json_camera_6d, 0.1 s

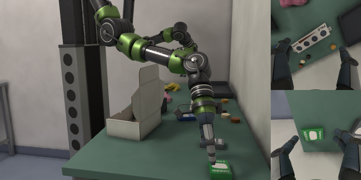R 210 166 683, 19 97 17, 20 -21 96, 96, tips 0 -57 146, 12 56 147, -12 56 147. L 312 -103 1333, 14 96 24, 79 -25 56, 126, tips 0 75 145, 12 -74 147, -12 -74 147. Base. Camera 374, -4 -98 -20
{"right": {"position": [0.210, 0.166, 0.683], "rotation": [-0.963, 0.144, 0.228, 0.196, -0.207, 0.959], "gripper": 0.096, "thumb": [0.000, -0.057, 0.146], "index": [0.012, 0.056, 0.147], "middle": [-0.012, 0.056, 0.147]}, "left": {"position": [0.312, -0.103, 1.333], "rotation": [-0.603, -0.113, 0.790, 0.786, -0.252, 0.564], "gripper": 0.126, "thumb": [0.000, 0.075, 0.145], "index": [0.012, -0.074, 0.147], "middle": [-0.012, -0.074, 0.147]}, "base": [0.000, 0.000, 0.000]}

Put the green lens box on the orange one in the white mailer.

{"right": {"position": [0.228, 0.183, 0.669], "rotation": [-0.930, 0.271, 0.249, 0.194, -0.213, 0.957], "gripper": 0.096, "thumb": [0.000, -0.057, 0.146], "index": [0.012, 0.057, 0.147], "middle": [-0.012, 0.056, 0.147]}, "left": {"position": [0.312, -0.103, 1.333], "rotation": [-0.603, -0.112, 0.790, 0.786, -0.252, 0.564], "gripper": 0.126, "thumb": [0.000, 0.075, 0.145], "index": [0.012, -0.074, 0.147], "middle": [-0.012, -0.074, 0.147]}, "base": [0.000, 0.000, 0.000]}
